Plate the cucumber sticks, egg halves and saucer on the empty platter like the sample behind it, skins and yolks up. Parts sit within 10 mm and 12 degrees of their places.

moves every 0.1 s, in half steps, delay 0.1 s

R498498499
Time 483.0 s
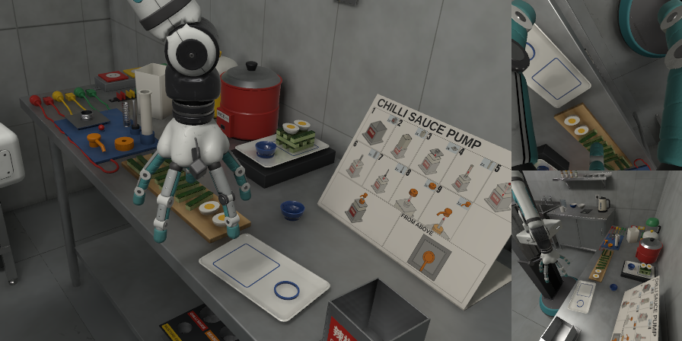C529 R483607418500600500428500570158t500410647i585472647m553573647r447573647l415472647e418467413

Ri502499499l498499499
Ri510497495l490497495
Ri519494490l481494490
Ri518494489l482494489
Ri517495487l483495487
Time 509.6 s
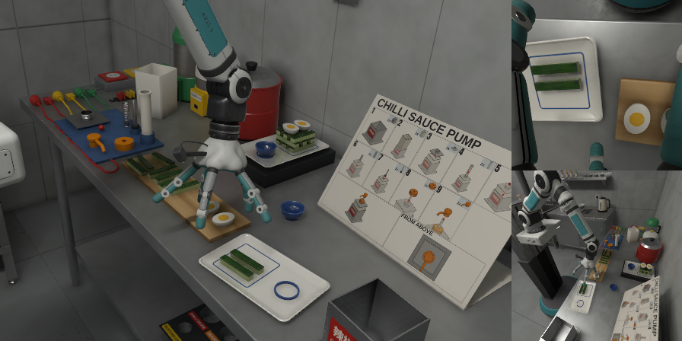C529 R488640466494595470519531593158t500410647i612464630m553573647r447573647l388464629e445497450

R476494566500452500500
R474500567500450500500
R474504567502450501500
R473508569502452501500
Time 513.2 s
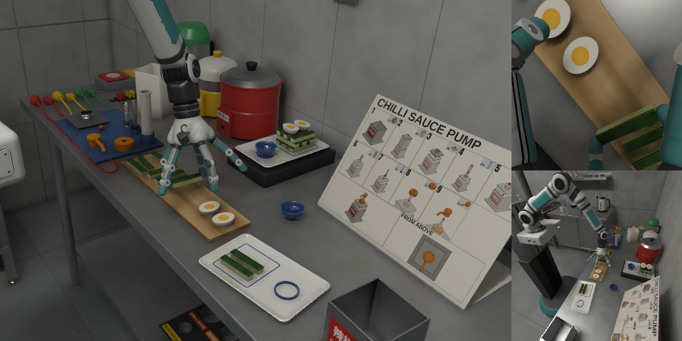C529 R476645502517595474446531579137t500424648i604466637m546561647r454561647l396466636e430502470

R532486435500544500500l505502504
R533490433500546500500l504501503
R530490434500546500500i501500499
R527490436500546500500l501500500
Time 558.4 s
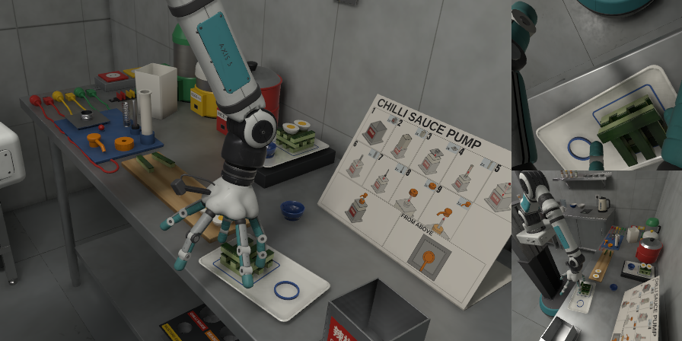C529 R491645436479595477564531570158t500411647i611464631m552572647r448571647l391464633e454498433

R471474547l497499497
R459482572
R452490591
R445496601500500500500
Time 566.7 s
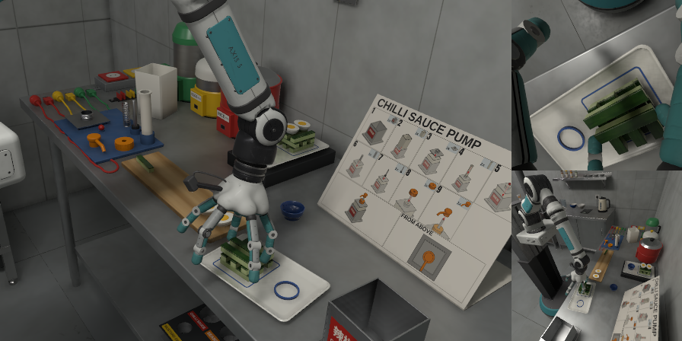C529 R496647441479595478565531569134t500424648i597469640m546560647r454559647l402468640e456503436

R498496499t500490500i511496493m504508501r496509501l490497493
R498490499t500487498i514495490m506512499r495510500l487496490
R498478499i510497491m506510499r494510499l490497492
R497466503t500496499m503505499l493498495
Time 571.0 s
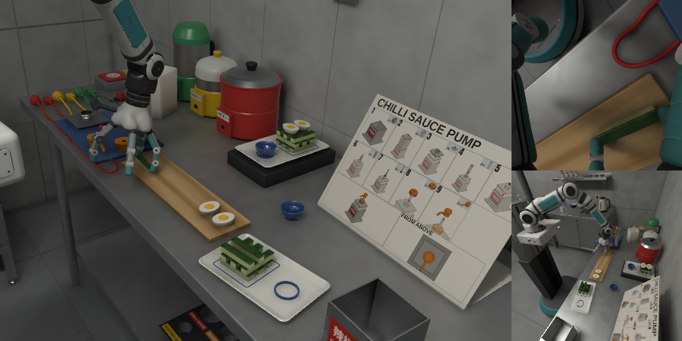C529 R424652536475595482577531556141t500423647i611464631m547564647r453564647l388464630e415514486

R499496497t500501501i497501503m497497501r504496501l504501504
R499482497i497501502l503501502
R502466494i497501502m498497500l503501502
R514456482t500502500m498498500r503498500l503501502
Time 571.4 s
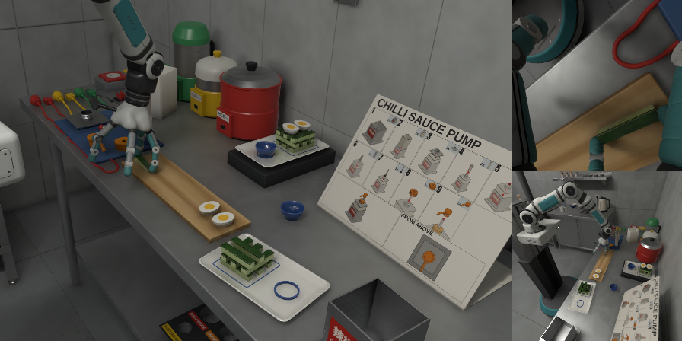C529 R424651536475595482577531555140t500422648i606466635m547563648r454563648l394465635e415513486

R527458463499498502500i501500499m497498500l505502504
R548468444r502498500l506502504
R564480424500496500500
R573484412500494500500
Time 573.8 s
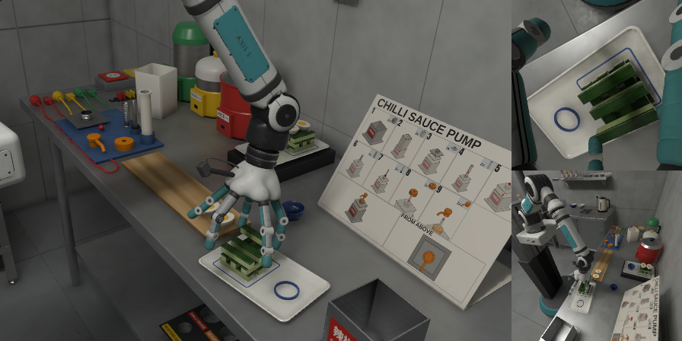C529 R501642446479595478565531570136t500425648i600468640m546561647r454560647l403469641e456503437

hold
hold
hold
R497498501
hold
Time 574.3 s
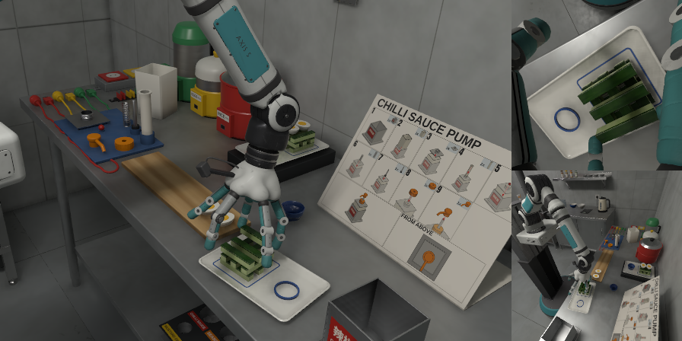C529 R501642446479595477565531570136t500425648i600468640m546561647r454560647l403469641e455503437

hold
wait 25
R499510502
R500520504
R499522502
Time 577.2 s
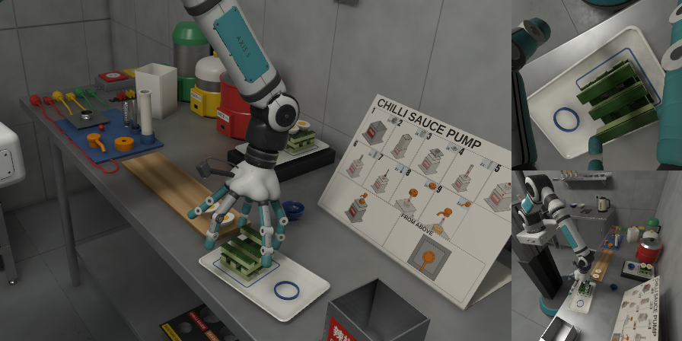C529 R501643446479595477565531570136t500425648i600468640m546561647r454560647l403469641e456503438

R500516500
R499508497
hold
hold
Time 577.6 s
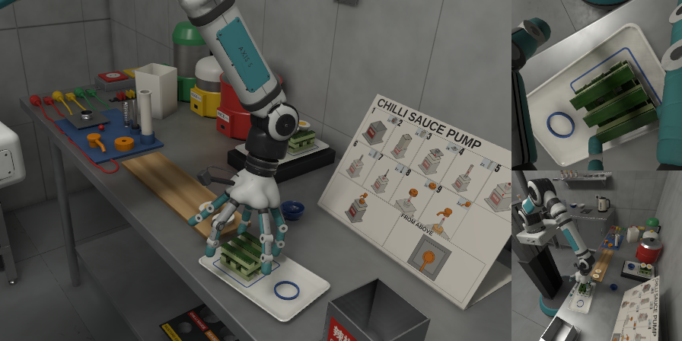C529 R501647447479595477565531570136t500425648i600468640m546561647r454560647l403469641e457506439

hold
hold
hold
hold
hold
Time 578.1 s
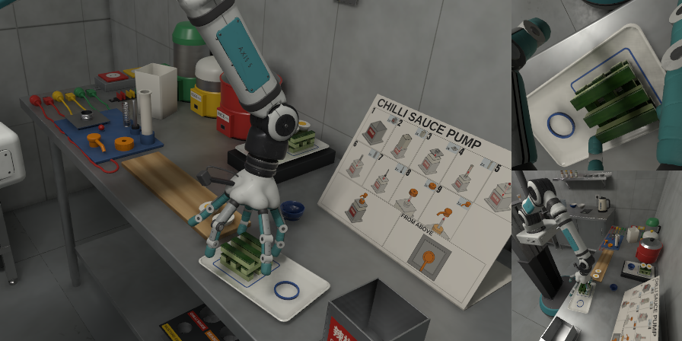C529 R501647446479595477565531570136t500425648i600468640m546561647r454560647l403469641e457506438

hold
hold
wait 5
Rt500499500m498500501r502501501l499499499
Rt500494500m501505501r499505501l493498496
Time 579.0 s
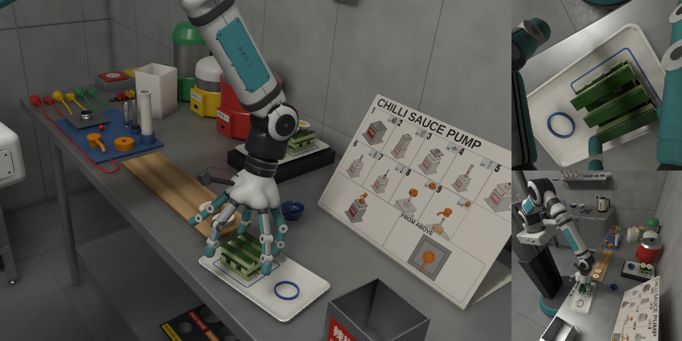C529 R501647446479595477565531570136t500425648i600468640m546561647r454560647l403469641e457506438

R500496500t500488499i508497493m505510500r495510500l487496491
R500492500t500489499i509497493m506510499r494511499l487496490
R498480499t500492499
R496468499
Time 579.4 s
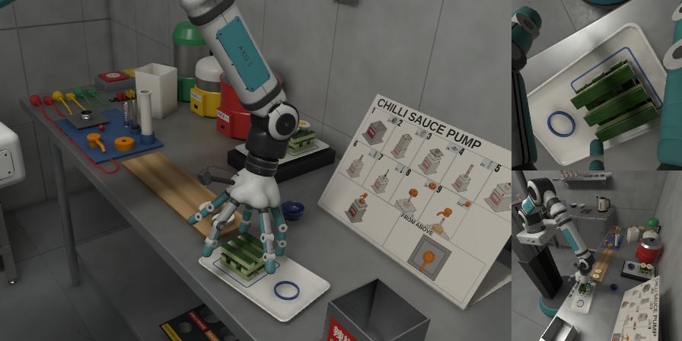C529 R502646447479595477565531570157t500413647i603467638m551570647r449570647l392465633e457506438

R496466505501500498500i504499496l498499498
R494474510i504499496
R494486509
Ri502499498
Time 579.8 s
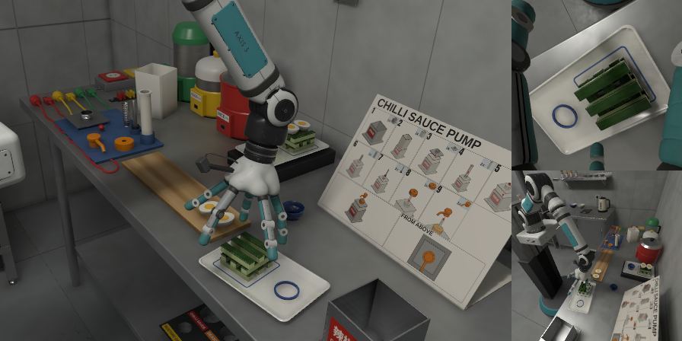C529 R501640448480595478565530570158t500410647i608465634m553573647r447573646l388464629e454501438

hold
hold
R492496514503500499500t500502500i505498495m499499500r501498500
R484492530506500496500t500506500m497496500r503495500
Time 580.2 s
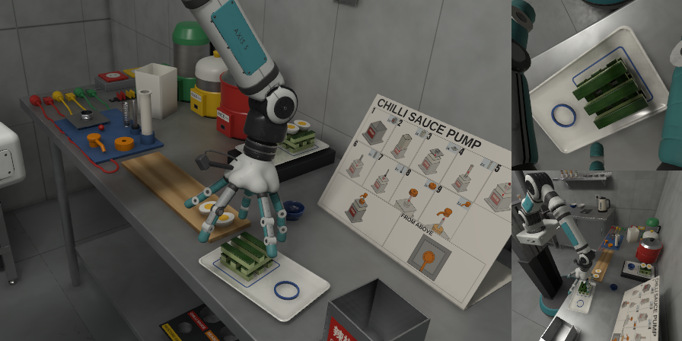C529 R501640448479595478565530570158t500410647i607465634m553573647r447573646l387463629e454501438

R477492547507500494500t500508500m495494500r505493500
R472494560507502492500t500510500m494492500r505492500
R468494578511502489500t500509500m494492500r506492500
R461496588515500489500t500507500m494492500r506492500
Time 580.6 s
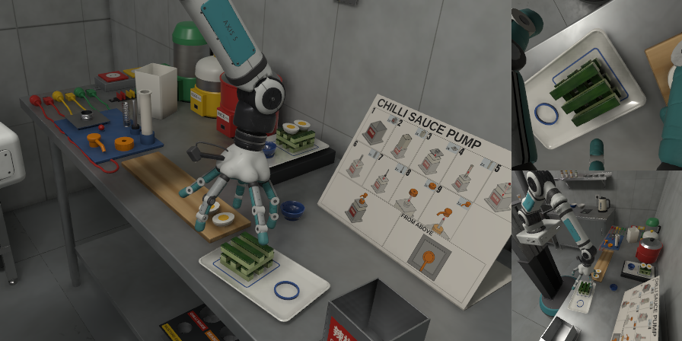C529 R497639459484597482566524571146t500419647i608465633m548566647r453565647l387463629e450498442

R461508590516500487500t500506500m494492500r506492500
R463522589516502487500t500505500m494491500r506491500
R463532584513500488500t500506500m494491500r507491500
R468534578513500488500t500507500m494491500r507491500
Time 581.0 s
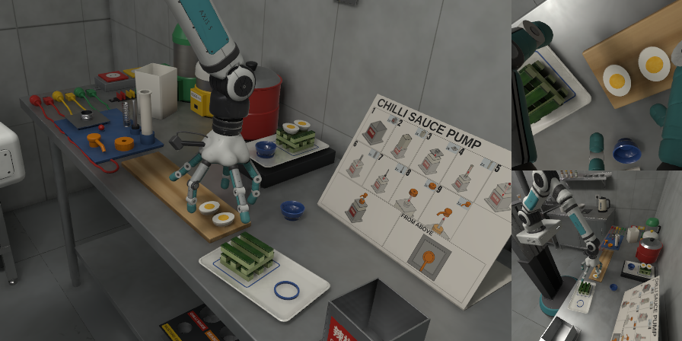C529 R489641479493600493569510572123t500428647i608465633m540555647r460555647l387463629e444496450

R474536561510500491500t500508500m493491500r507491500
R482538540506500496500t500508500m493491500r507491500
R491534518505500498500t500508500m493491500r507491500
R497526503t500508500m493491500r507491500
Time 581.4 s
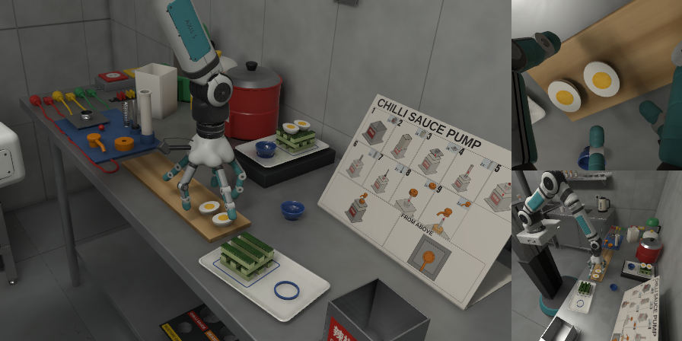C529 R483649493500600499569501573098t500438647i608465633m532544647r468544647l387463629e442501458

R499514497t500508500m494491500r506491500
Rt500509500m497495500r503495500
Rt500510500m498497500r502497500
Rt500510500
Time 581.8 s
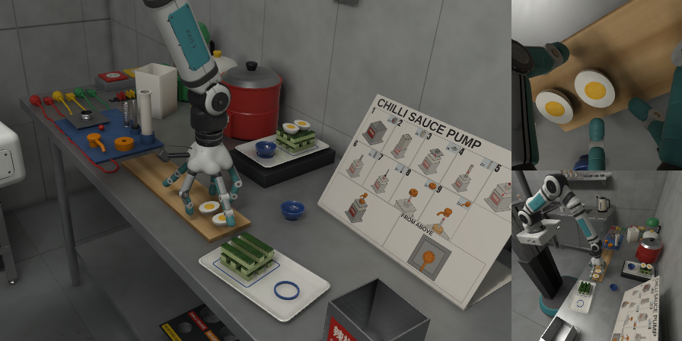C529 R483653494500600500569500573075t500448647i608465633m525534647r475534647l387463629e443503460

hold
Rt500502499m499498499r501499499
R501498496t500502500i502499498m499499500
Rt500502500
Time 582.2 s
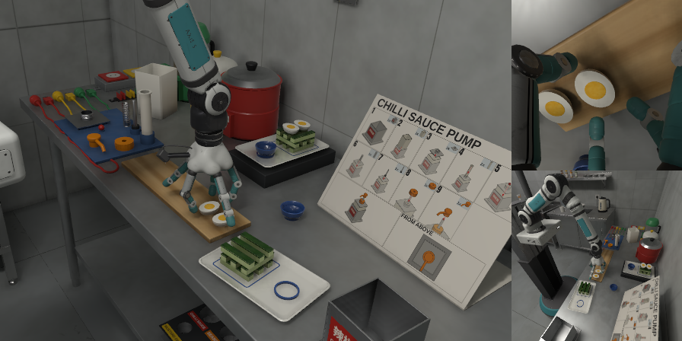C529 R483653494500600500569500572067t500458647i608465633m524533647r476533647l387463629e443503460

Rt500502500r499500501
R499498497i504499496r499501501
hold
Ri503499498
R499506497500502500500t500504500i505499496m497497500r503497500
R500520496500506500500t500508500i504499496m495494500r505494500
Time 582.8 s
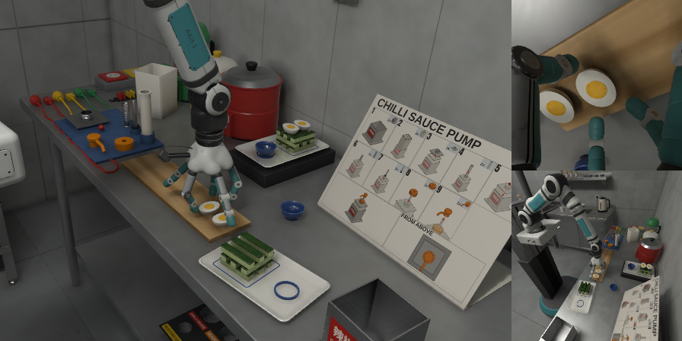C529 R483653494500600500569500573065t500459647i609464633m524532647r476533647l387463629e443503460

R500522496500506500500t500510500m494491500r506492500
R501512498t500511500m493491500r506491500
Rt500506500m496495500r503495500
Rt500502499m499498499r501498499
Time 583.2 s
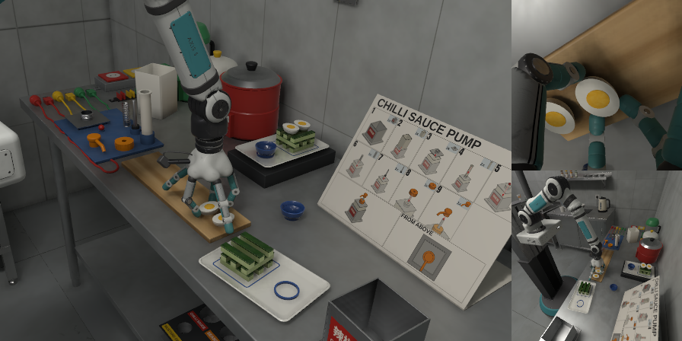C529 R483657494500600500571500570045t500470647i612464629m518525647r482525647l387463629e444506461

R499498497t500504498i498501502m497496498r503497498l502501502
Rt500505498i495502504l505502505
R501490498t500505498i494502505l506502505
R501474498i494502505l505502504
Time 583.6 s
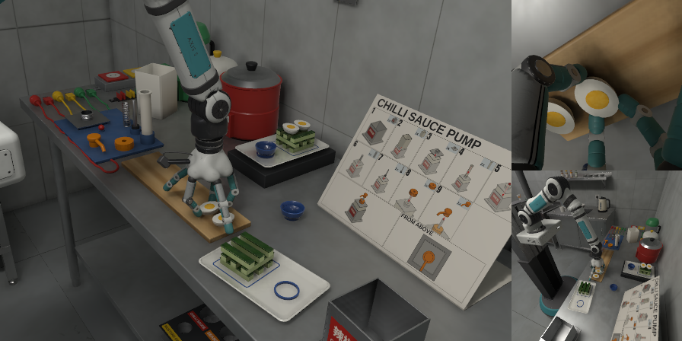C529 R483657494500600500571500570043t500471647i609465632m517524647r482525647l390464632e444506461

R501458492l504501503
R505446483i495501504l505501504
R516444463i495501504m497497498r503496498l505502504
R529448436500498500500
